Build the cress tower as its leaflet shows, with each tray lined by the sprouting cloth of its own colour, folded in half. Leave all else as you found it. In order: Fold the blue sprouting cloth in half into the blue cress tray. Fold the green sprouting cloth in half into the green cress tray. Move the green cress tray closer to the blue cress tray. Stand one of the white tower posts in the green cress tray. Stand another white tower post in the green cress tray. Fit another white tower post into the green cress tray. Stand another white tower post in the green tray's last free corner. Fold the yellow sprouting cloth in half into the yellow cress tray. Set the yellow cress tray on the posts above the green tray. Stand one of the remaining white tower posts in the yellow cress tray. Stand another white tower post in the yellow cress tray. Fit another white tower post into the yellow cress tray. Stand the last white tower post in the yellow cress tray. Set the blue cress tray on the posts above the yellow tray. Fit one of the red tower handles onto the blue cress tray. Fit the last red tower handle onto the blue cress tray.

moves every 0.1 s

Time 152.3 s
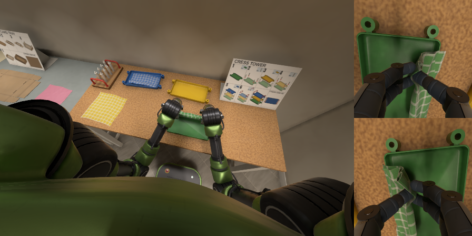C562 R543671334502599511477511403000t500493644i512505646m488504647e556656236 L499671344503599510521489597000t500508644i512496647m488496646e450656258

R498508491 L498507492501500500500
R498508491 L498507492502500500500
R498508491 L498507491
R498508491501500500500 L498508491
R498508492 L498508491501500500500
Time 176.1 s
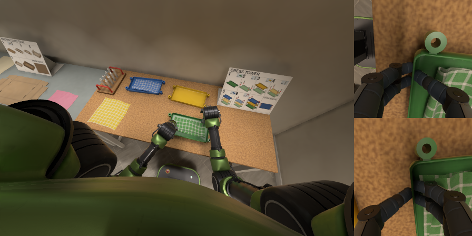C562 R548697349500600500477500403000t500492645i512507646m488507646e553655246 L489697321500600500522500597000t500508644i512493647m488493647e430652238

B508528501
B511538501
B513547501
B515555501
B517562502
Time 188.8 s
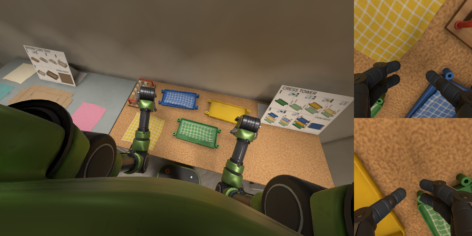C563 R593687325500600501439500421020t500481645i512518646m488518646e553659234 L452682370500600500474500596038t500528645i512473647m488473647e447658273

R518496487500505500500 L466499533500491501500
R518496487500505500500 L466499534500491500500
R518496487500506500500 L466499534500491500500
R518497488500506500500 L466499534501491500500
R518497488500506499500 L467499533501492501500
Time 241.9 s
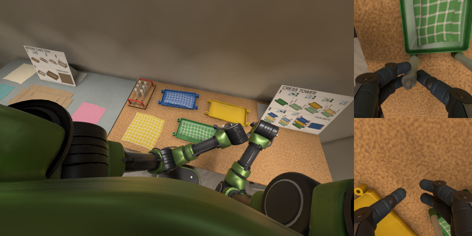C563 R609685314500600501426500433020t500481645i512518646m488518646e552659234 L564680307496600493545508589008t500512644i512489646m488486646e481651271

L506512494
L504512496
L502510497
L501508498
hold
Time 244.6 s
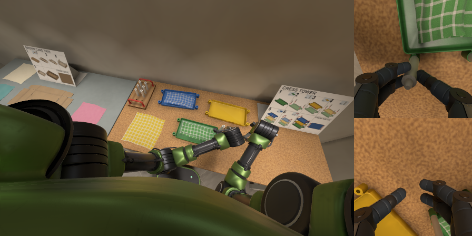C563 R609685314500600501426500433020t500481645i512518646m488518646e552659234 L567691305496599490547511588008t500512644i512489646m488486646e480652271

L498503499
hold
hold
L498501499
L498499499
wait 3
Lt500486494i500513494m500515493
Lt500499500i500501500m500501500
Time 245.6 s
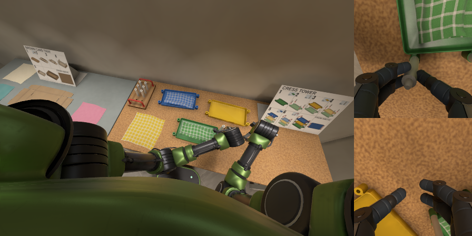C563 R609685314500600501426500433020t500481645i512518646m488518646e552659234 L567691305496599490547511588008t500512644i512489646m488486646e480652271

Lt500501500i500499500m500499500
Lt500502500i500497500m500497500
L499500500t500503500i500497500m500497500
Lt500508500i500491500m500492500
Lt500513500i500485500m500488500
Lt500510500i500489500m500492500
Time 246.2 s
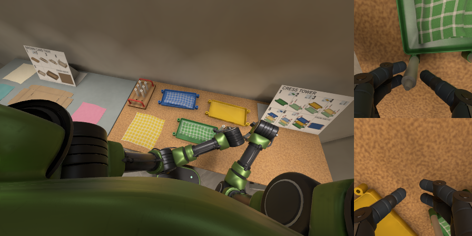C563 R609685314500600501426500433020t500481645i512518646m488518646e552659234 L567691305496599490547511588021t500519645i512482646m488479647e480652271

Li500494500
hold
hold
hold
L499499499
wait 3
L499496499
L499491499
L499486499
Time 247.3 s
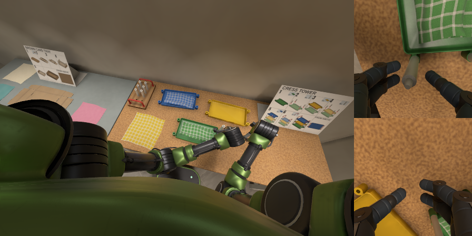C563 R609685314500600501426500433020t500481645i512518646m488518646e552659234 L567691305496599490547511588037t500527645i512474646m488473647e480652271

L499484499
L499486499
L499491499
hold
L499498500
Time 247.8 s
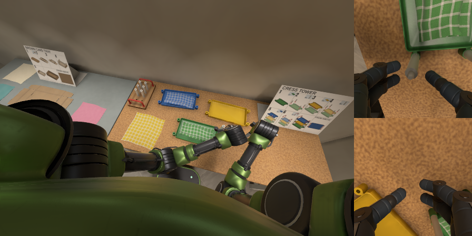C563 R609685314500600501426500433020t500481645i512518646m488518646e552659234 L567686305496599490547511588037t500527645i512474646m488473647e481651271

hold
hold
L498496499
L498493499
L498487499
L498484500
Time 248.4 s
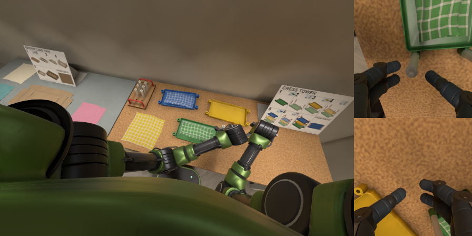C563 R609685314500600501426500433020t500481645i512518646m488518646e552659234 L567684305496599490547511588037t500527645i512474646m488473647e482651271

L498484500500499500500
L497486502500498500500
L493490504500496500500
L488493508501493500500
L481495512501492500500
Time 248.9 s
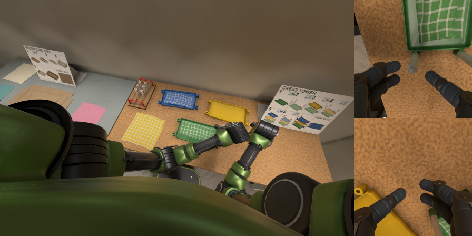C563 R609685314500600501426500433020t500481645i512518646m488518646e552659234 L565679307497599490543511589037t500527645i512474646m488473647e482651272

L474497517501491500500
L468498522501491500500
L462498526501490500500
L457498530500490500500
L453498534500491501500
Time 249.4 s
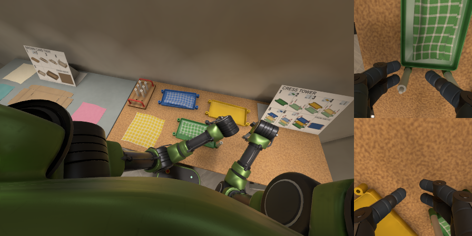C563 R609685314500600501426500433020t500481645i512518646m488518646e552659234 L555678314498600490532510594037t500527645i512474646m488473647e475653273

L449498537501491501500
L446498539501491501500
L443499540501491500500
L442499542501491500500
L441499542501491500500
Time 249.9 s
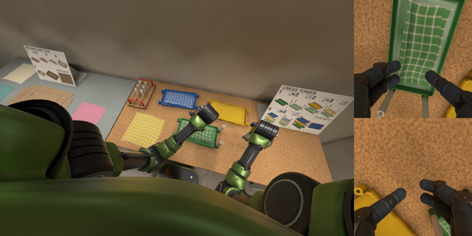C563 R609685314500600501426500433020t500481645i512518646m488518646e552659234 L532677332499600490519510598037t500527645i512474646m488473647e465656274

L441499543501490501500
L441499543501490501500
L441499542501490501500
L443499540501491501500
L445499539501491501500
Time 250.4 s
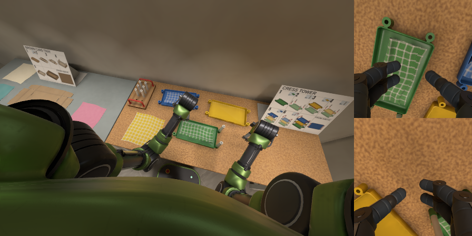C563 R610685314500600501426500433020t500481645i512518646m488518646e552659234 L509677349500600491505509599037t500527645i512474646m488473647e458657276

L448499537501491501500
L450500537501491501500
L450500536501491500500
L449500537501490500500
L447499538501490500500
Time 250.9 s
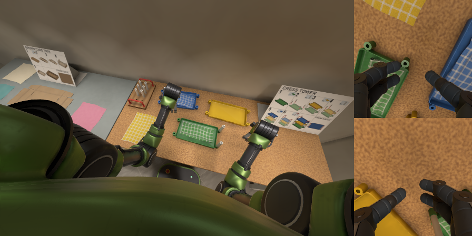C563 R610685314500600501426500433020t500481645i512518646m488518646e552659234 L490677363501600491494509599037t500527645i512474646m488473647e455656281

L445500540501490501500
L443500541501491501500
L442501542501491501500
L441500542501491500500
L442500541500490500500
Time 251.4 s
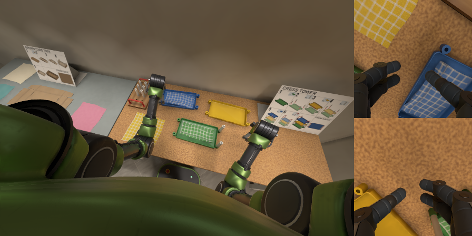C563 R610685314500600501426500433020t500481645i512518646m488518646e552659234 L466678381502600492480508598037t500527645i512474646m488473647e452654290

L443501541500490500500
L445501540500490501500
L447502538501491501500
L449501536501491501500
L453502533501491500500
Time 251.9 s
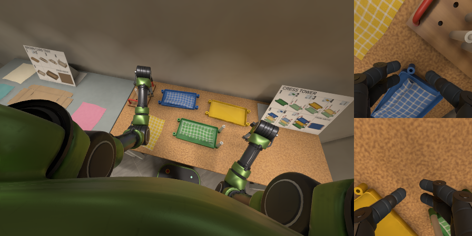C563 R610685314500600501426500433020t500481645i512518646m488518646e552659234 L444679398503600492467508594037t500527645i512474646m488473647e446649303

L457502531501490500500
L462502527501490500500
L467502523501490501500
L473503519501491501500
L479504514500491501500
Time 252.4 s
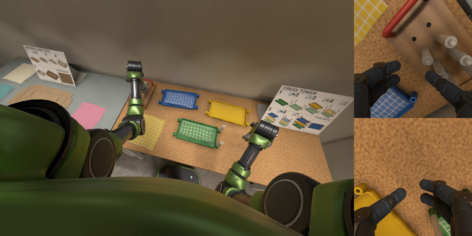C563 R610685314500600501426500433020t500481645i512518646m488518646e552659234 L429680409504600493454508589037t500527645i512474646m488473647e441643313

L485506510500493500500
L490510506
L494515504501498500500
L496519502
L498515500
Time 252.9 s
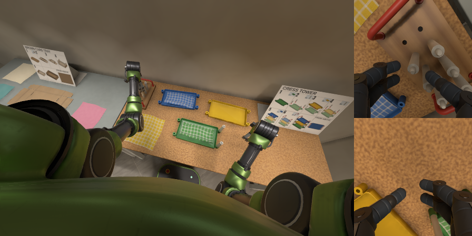C563 R610685314500600501426500433020t500481645i512518646m488518646e552659234 L424685412504600493449508585037t500527645i512474646m488473647e440641316

hold
hold
hold
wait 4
L501498499
hold
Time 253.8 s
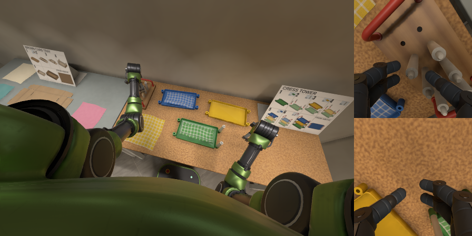C563 R610685314500600501426500433020t500481645i512518646m488518646e552659234 L424687412504600493449508585037t500527645i512474646m488473647e440641315

hold
hold
hold
L500505499
L500510498
L500514498
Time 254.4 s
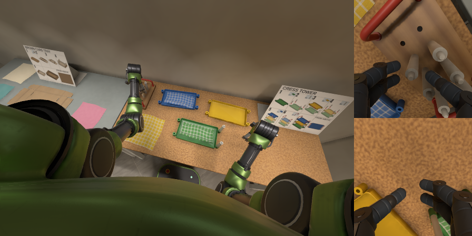C563 R610685314500600501426500433020t500481645i512518646m488518646e552659234 L424689412504600493449508585037t500527645i512474646m488473647e440641315

L500512499
L500509499
L500507499
hold
hold
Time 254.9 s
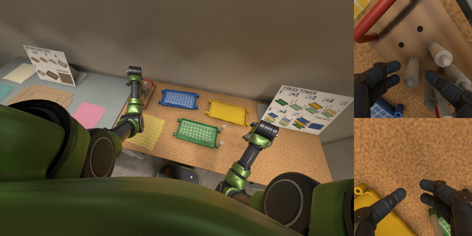C563 R610685314500600501426500433020t500481645i512518646m488518646e552659234 L424693412504600493449508585037t500527645i512474646m488473647e440641315

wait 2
Lt500496500i500504500m500505500
hold
Li500504500m500505500
Lt500496500i500504500m500505500
Li500504500m500505500
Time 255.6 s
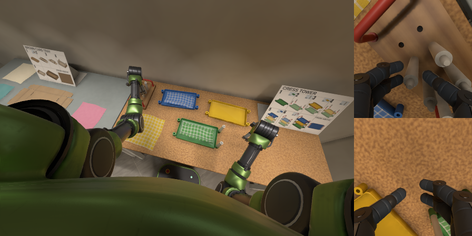C563 R610685314500600501426500433020t500481645i512518646m488518646e552659234 L424693412504600493449508585026t500522645i512478646m488479647e440641315

Lt500496500i500504500m500505500
Lt500496501i500504501m500505500
Li500504501m500505500
Lt500496500i500505500m500505500
Lt500495500i500506500m500505500
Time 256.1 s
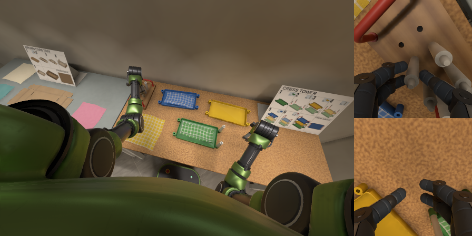C563 R610685314500600501426500433020t500481645i512518646m488518646e552659234 L424693412504600493449508585015t500517646i512484647m488486647e440641315

Lt500494500i500506500m500502500
Lt500500499i500506500m500500499
Lt500498499i500502499m500503499
Lt500486494i500510495m500513495
Lt500476488i500516492m500519492
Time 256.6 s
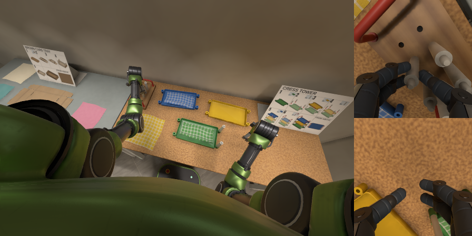C563 R610685314500600501426500433020t500481645i512518646m488518646e552659234 L424693412504600493449508585010t500515645i512489646m488487647e440641315

Lt500475488i500517492m500519492
hold
Lt500478489i500517492m500520491
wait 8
L500496499
L500494499
L500491499
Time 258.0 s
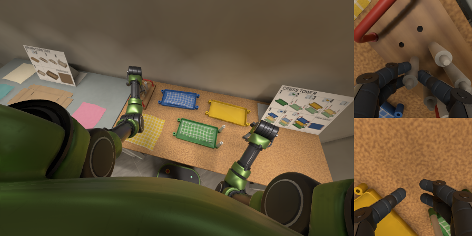C563 R610685314500600501426500433020t500481645i512518646m488518646e552659234 L424692412504600493449508585008t500513645i512489646m488487647e440641315

L500490499
L500490499
L500490499
L501491499
L501490499
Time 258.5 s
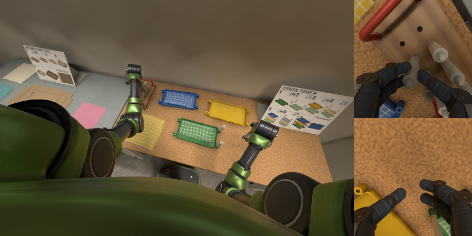C563 R610685314500600501426500433020t500481645i512518646m488518646e552659234 L424689412504600493449508585008t500513645i512489646m488487647e440641315

L501490499
L500488498
L501484498
L502480498
L504474497500501500500
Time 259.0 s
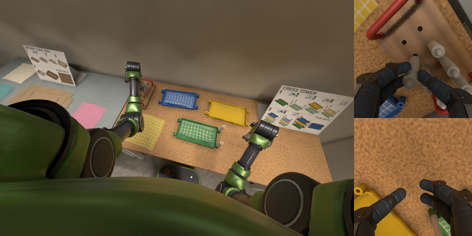C563 R610685314500600501426500433020t500481645i512518646m488518646e552659234 L425683412504600494449508585008t500513645i512489646m488487647e440641316

L506471496
L508470496
L510473495500501500500
L511479494
L513486492500502500500
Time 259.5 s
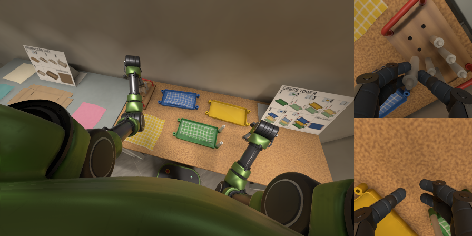C563 R610685314500600501426500433020t500481645i512518646m488518646e552659234 L428673411504600494450507586008t500513645i512489646m488487647e441640316

L515491487499503500500
L518495482499505500500
L522496476500505500500
L526496471500505500500
L529497465500505500500
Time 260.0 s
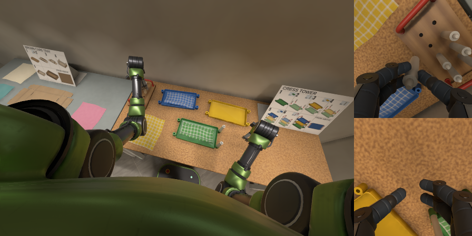C563 R610685314500600501426500433020t500481645i512518646m488518646e552659234 L435671404503600493455507589008t500513645i512489646m488487647e444644311

L531497461500506500500
L531498458500506500500
L532498456500506500500
L533498455499505499500t500477489i500519491m500522490
L533499455499505499500t500475486i500521489m500524488
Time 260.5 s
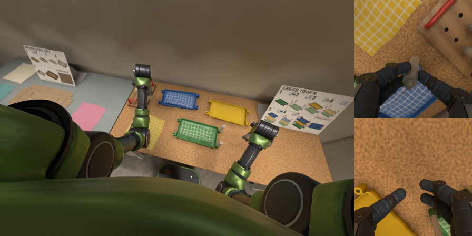C563 R610685314500600501426500433020t500481645i512518646m488518646e552659234 L448670388502600493462507592008t500513645i512489646m488487647e448651298

L532499456499505499500t500472484i500523488m500526486
L530499458499505500500t500471483i500524487m500527486
L529500459500505500500
L529500459500505500500
L529502458500505500500
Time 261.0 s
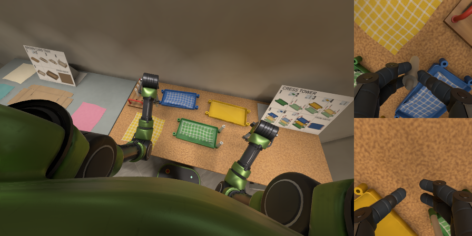C563 R610685314500600501426500433020t500481645i512518646m488518646e552659234 L461670371502600493468507595008t500513644i512489646m488487646e450656285

L530503457499505500500
L531505455499505500500
L531506454499505499500
L531508454500505499500
L530509454500505499500
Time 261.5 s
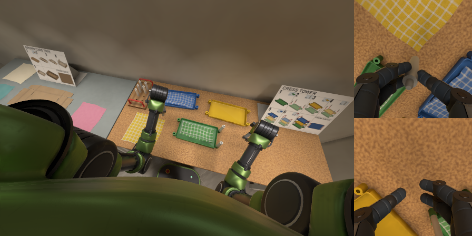C563 R610685314500600501426500433020t500481645i512518646m488518646e552659234 L473672353502600493475508597008t500513644i512489646m488487646e450658271

L529510456500505500500
L527510458499505500500
L525511461499505500500
L523511464499505499500
L520511469500505499500
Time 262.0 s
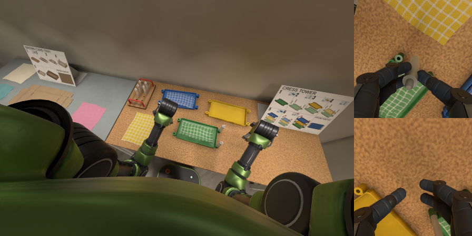C563 R610685314500600501426500433020t500481645i512518646m488518646e552659234 L484676337501600492482508598008t500513644i512489646m488487646e445659260

L517511473500505499500
L513511479500504500500
L510512485500504500500
L507512489
L505512492
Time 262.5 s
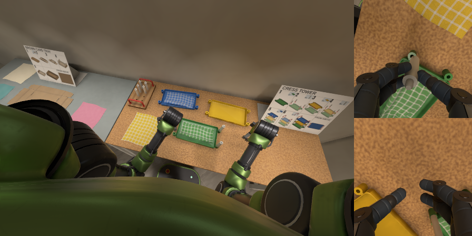C563 R610685314500600501426500433020t500481645i512518646m488518646e552659235 L490681329500600492488508599008t500513644i512489646m488487646e441659255

L503508495
hold
hold
Lt500471484m500528485
hold
L499500499
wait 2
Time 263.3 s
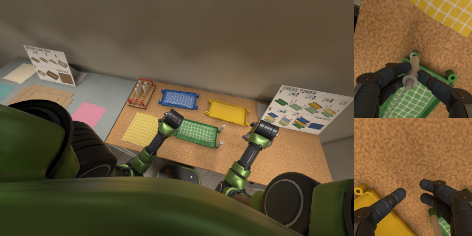C563 R610685314500600501426500433020t500481645i512518646m488518646e552659234 L491683328501600492488508599008t500513644i512489646m488488646e440659254

L499500499
hold
L499500499
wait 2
L500503499
L500506498
L500507498
L500505498
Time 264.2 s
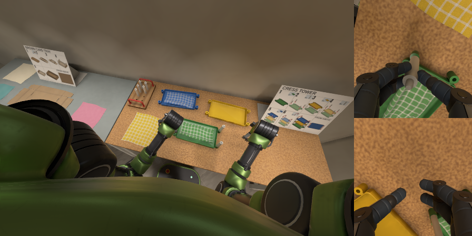C563 R610685314500600501426500433020t500481645i512518646m488518646e552659234 L491685328500600492488508599008t500513644i512489646m488488646e439659254

L500503499
hold
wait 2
L499500499
L499501499499500499500
L500502499
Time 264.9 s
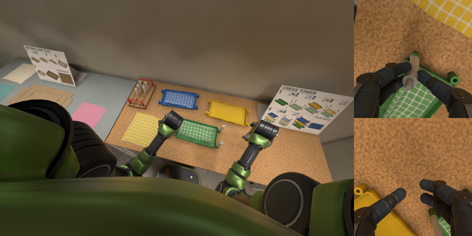C563 R610685314500600501426500433020t500481645i512518646m488518646e552659234 L491686328501600492488508599008t500513644i512489646m488488646e439659253

L500503499498500498500
hold
L499502500
L499502500
L499502499
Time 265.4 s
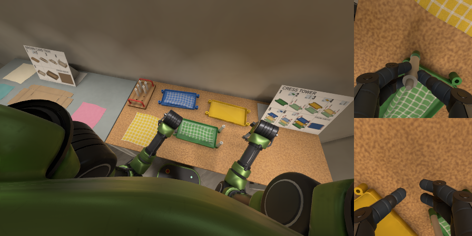C563 R610685314500600501426500433020t500481645i512518646m488518646e552659234 L491687328502600490488510599008t500513644i512489646m488488646e439659253

L500503499
L500503499
L500504499
L499504499
L499504499
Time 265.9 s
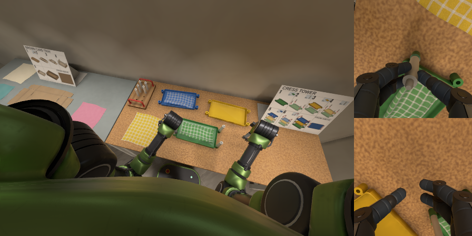C563 R610685314500600501426500433020t500481645i512518646m488518646e552659234 L491689328502600490488510599008t500513644i512489646m488488646e439659253

L499504499
L499504499
L499504499
L499504499
L500504499
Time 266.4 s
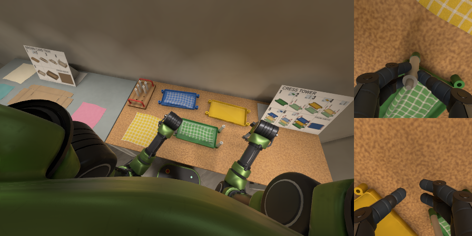C563 R610685314500600501426500433020t500481645i512518646m488518646e552659234 L491691328502600490488510599008t500513644i512489646m488488646e439659252

L500504499t500472484
L500503499
L499504499
hold
hold
L499503499499500500500
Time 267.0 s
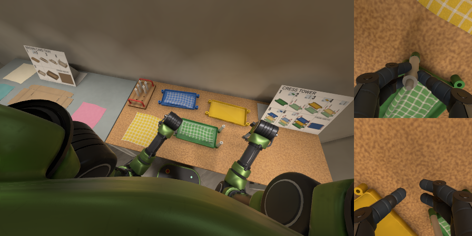C563 R610685315500600501426500433020t500481645i512518646m488518646e552659235 L491691328503600491488510599007t500513644i512489646m488488646e439659253

hold
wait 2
L500501499
L500499499
hold
hold
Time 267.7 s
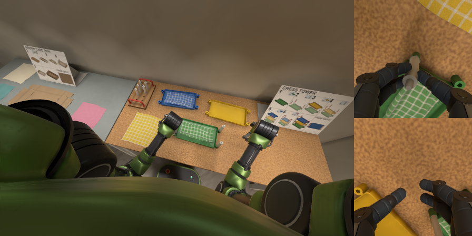C563 R610685315500600501426500433020t500481645i512518646m488518646e552659235 L491691328503599490488510599008t500513644i512490646m488488646e439659253

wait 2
Lt500485494i500513495m500515494
Lt500499500i500501500m500501500
Lt500501500i500499500m500499500
L499500499t500502500i500497500m500498500
Lt500503499i500497499m500497499
Lt500508500i500490500m500491500
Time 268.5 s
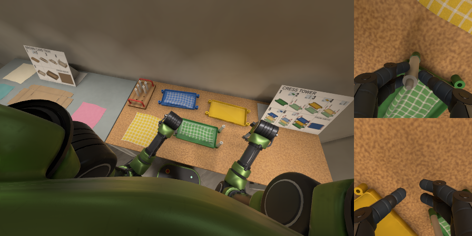C563 R610685314500600501426500433020t500481645i512518646m488518646e552659235 L491691328503599490488510599014t500516645i512486646m488485647e439659253

Lt500514500i500485500m500486499
Lt500509501i500488501m500489500
Li500494500m500495500
hold
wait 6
L499497499
